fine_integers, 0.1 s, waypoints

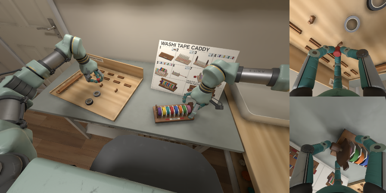R 486 -168 48, -2 5 -100, -27 96 6, 80, tips 0 -29 147, 50 29 147, -50 29 147. L 567 415 79, 16 -9 -98, -85 48 -19, 16, tips 0 16 145, 14 -8 146, -14 -8 146. Base. Head 12 50. Camera 102 17 547, 63 13 -76, 20 -98 0
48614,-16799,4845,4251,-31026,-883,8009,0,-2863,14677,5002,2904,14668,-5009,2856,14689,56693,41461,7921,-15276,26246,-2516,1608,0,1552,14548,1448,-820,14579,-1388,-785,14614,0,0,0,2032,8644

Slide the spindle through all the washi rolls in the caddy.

48431,-16173,4819,4248,-31022,-898,8036,0,-2819,14611,4976,2891,14681,-4970,2825,14701,56681,41383,7960,-15222,26258,-2485,177,0,277,13860,-350,158,13562,328,39,13689,-4,0,2,2143,8652
